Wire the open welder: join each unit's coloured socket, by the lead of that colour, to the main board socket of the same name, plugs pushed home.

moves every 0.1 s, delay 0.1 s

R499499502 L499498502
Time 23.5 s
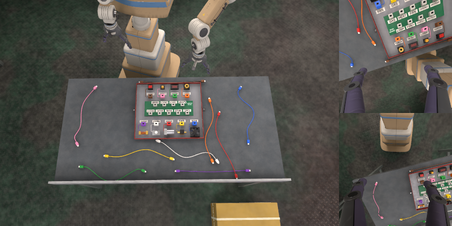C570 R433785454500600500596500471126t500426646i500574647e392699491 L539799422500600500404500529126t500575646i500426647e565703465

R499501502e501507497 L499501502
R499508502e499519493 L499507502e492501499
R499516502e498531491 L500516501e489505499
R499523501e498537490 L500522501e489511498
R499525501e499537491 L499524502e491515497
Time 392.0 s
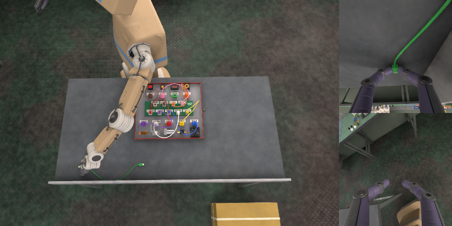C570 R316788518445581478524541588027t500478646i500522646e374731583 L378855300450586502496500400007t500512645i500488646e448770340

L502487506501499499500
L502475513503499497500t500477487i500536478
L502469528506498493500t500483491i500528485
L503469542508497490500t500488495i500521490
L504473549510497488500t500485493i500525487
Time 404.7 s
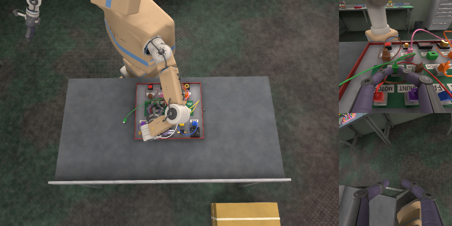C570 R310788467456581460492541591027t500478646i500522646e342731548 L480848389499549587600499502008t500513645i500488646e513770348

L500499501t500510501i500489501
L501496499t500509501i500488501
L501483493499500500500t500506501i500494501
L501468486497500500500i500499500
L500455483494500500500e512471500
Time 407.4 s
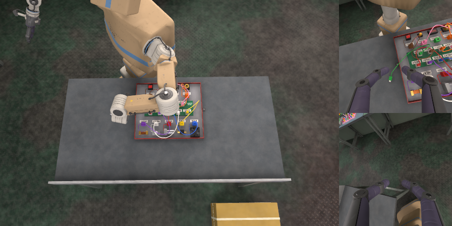C570 R310788467456581460492541591027t500478646i500522646e342731548 L449809374501584554598510484028t500522646i500478647e502736349

B474510500
B461515500
B452519500
B445521500
B444521499
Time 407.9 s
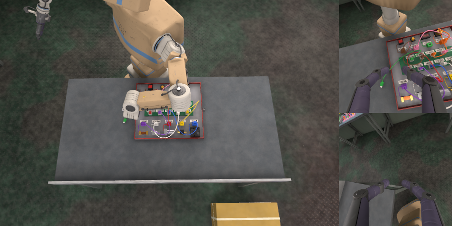C570 R329788474456580460492541591027t500478646i500522646e364731556 L468808380501584554598510484028t500522646i500478647e524736357

B447520499
B454518500
B463515500
B476509500
L499499501 B489504500
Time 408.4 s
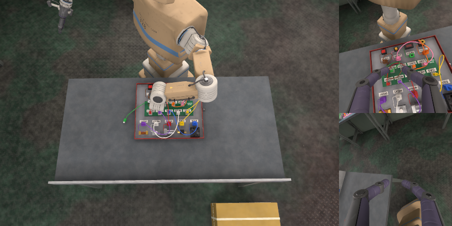C570 R354788482456580460492541591027t500478646i500522646e386731563 L493809389501584554598510484028t500522646i500478647e545736365

hold
hold
hold
hold
R503498502 L492498499496502502500
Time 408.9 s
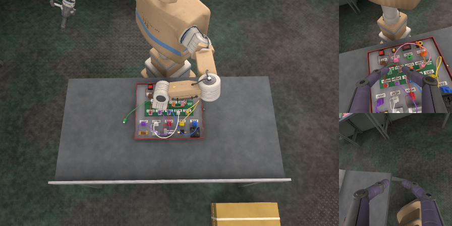C570 R355789483456581460492541591027t500478646i500522646e387731564 L493809389501584554598509484028t500522646i500478647e546736365

L478498495492503503500
L466498492488505505500
L461498491485506506500
L459498492484507507500
L459500493484506507500
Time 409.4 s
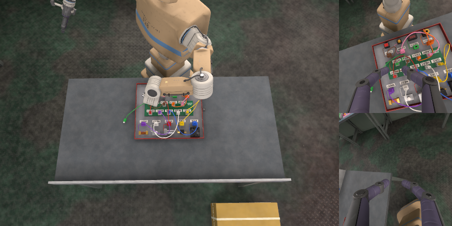C570 R355789483456581460492541591027t500478646i500522646e387731564 L478809385498593538596512474028t500522646i500478647e532731368

L459503493483506507500
L459505493483506506500e465491514
L461509493484507506500
L463512493484507506500
L466517493483506507500
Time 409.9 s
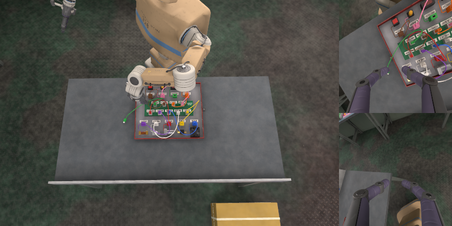C570 R355789483456581460492541591027t500478646i500522646e387732564 L456812380491599510590512458028t500522646i500478647e514728374

L468522492483506507500
R502498500 L471528492483507506500
L475534491483507506500
L481540491484507506500
L487545491484506506500
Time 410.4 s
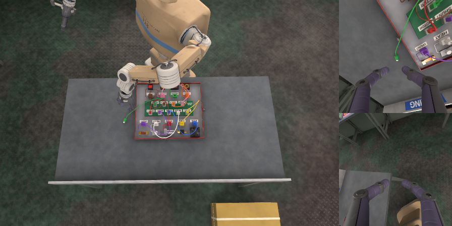C570 R355789483456581460492541591027t500478646i500522646e387731564 L439827375481597482583506445028t500522646i500478647e499737379

L492540492486505505500
L497530494490504504500
L500517496494502502500
hold
hold
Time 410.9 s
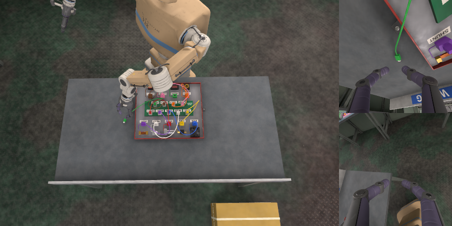C570 R355789483456581460492541591027t500478646i500522646e387731564 L435843372474591467579500438028t500522646i500478647e494746380

hold
L502499500
hold
L502500499
hold
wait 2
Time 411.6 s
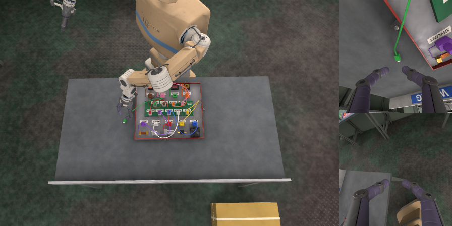C570 R355789483456581460492541591027t500478646i500522646e387731564 L435843371474591466579500438028t500522646i500478647e494746380

L502502499499495501500
L502506498497490502500
L502509498496488502500
L501508498496487502500
L501508498497487502500
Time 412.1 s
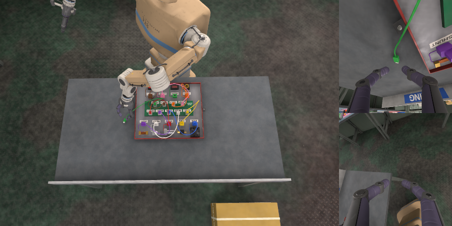C570 R355789483456581460492541591027t500478646i500522646e387732564 L435847370478588458588499452028t500522646i500478647e489750383

L501509498497488502500
Re499500497 L502514498498493502500e493520505
L502517499t500494500i500505500e498523500
Re499501498 L502514500e500519499
L502508500499500500500t500494500i500505500
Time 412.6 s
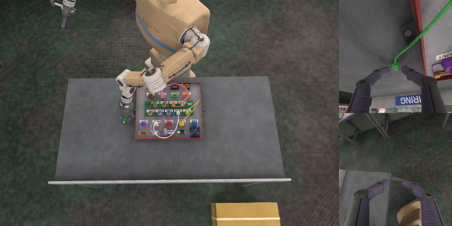C570 R355789483456581460492541591027t500478646i500522646e387733564 L436854370481587454593500462021t500518646i500481647e487759385

L501502500t500494500i500505500
L502503501500500500500t500494500i500505500
Lt500494500i500505500
Lt500493499i500505500
Lt500492497i500508497
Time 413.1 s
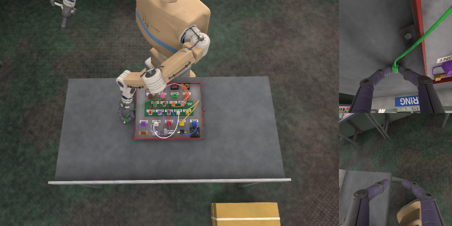C570 R355789483456581460492541591027t500478646i500522646e387732564 L436855369482586453593499462012t500514647i500486647e486760385

Lt500483491i500523488
Lt500473485i500535478
Lt500472483i500536476
L501498501i500535478
L501486502502500501500
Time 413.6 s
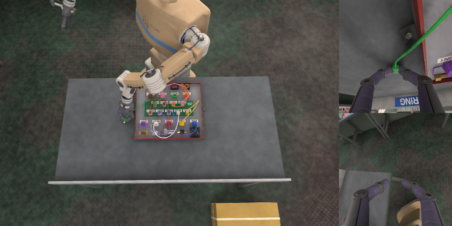C570 R355789483456581460492541591027t500478646i500522646e387732564 L436855369481586453593499462007t500512646i500488645e486760385

L502471504504499500500t500475486i500532481
L505458508509499499500t500481491i500524488
L507451513514498499500t500486494i500518493
L512449515517497498500t500483492i500522490e523465487
L517453516519497498500t500480490i500526487e525465489
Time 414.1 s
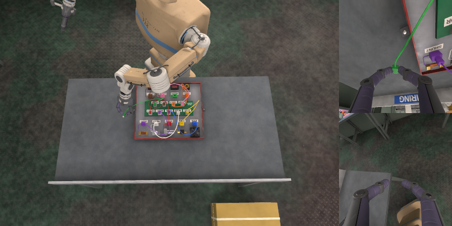C570 R355789483456581460492541591027t500478646i500522646e387732564 L438834375483594469594505466008t500512646i500488646e494745379

L523459516520497498500t500477488i500530483e529469488
L529463515520497497500t500475486i500533480e533477486
L535467513520497497500t500473484i500536477e536486484
L539473511520496496500i500536478e538489485
L542477510520496496500e540490487
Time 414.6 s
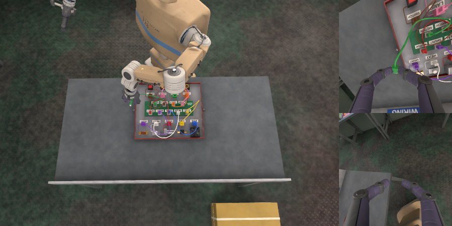C570 R355789483456581460492541591027t500478646i500522646e387732564 L454816383488599502596512475007t500512646i500488645e514734372

L543481510520497496500e541496487
L545484510520497496500
L546488509520496496500
L545492510520496496500
L544494510520496496500
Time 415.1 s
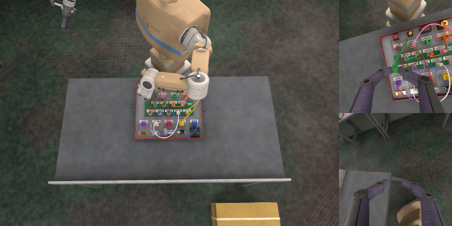C570 R355789483456581460492541591027t500478646i500522646e387732564 L477809389492593536598514486007t500512646i500488645e537736365

L543498511519496497500
L542503513520496496500
L541509513520496496500
L538515513519495496500
L536525514519494495500
